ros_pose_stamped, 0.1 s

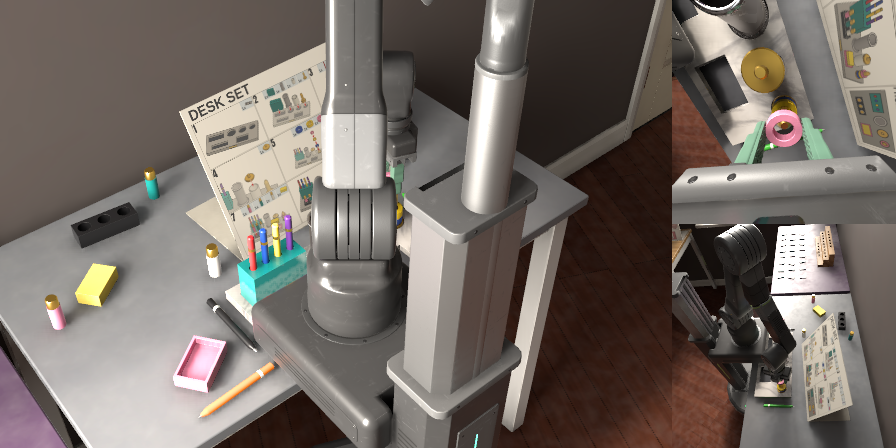R 261 -248 924, 0 1 -100, 96 -26 0, 43. Base. Camera -650 581 1926, 59 -45 -67, -62 -78 -2
pose: {position: {x: 0.2605, y: -0.2481, z: 0.9244}, orientation: {x: -0.795, y: -0.606, z: -0.004, w: 0.005}}
gripper: {position: 0.0426}
base: {forward: 0.0000, left: 0.0000, turn_left: 0.000}

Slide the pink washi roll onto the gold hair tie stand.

pose: {position: {x: 0.2594, y: -0.2540, z: 0.9213}, orientation: {x: -0.795, y: -0.607, z: -0.001, w: 0.004}}
gripper: {position: 0.0327}
